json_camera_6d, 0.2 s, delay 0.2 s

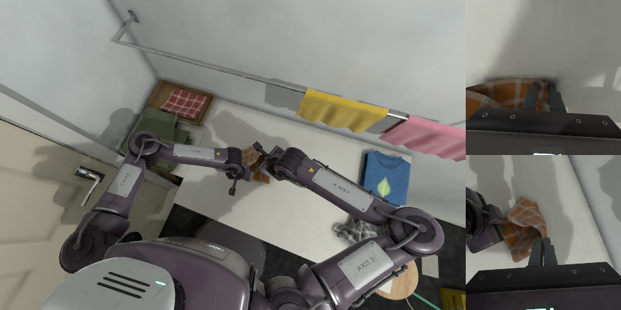R 146 10 856, 1 -14 99, 63 -77 -12, 3. L 48 88 997, 17 14 97, -91 -35 21, 19. Base. Camera 988, -9 -32 -94
{"right": {"position": [0.146, 0.010, 0.856], "rotation": [-0.775, -0.627, -0.077, 0.631, -0.767, -0.116], "gripper": 0.003}, "left": {"position": [0.048, 0.088, 0.997], "rotation": [-0.372, 0.926, -0.068, -0.912, -0.351, 0.214], "gripper": 0.019}, "base": [0.000, 0.000, 0.000]}

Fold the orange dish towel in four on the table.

{"right": {"position": [0.145, 0.010, 0.856], "rotation": [-0.776, -0.627, -0.077, 0.631, -0.767, -0.115], "gripper": 0.006}, "left": {"position": [0.048, 0.090, 1.000], "rotation": [-0.376, 0.924, -0.071, -0.912, -0.356, 0.202], "gripper": 0.012}, "base": [0.000, 0.000, 0.000]}
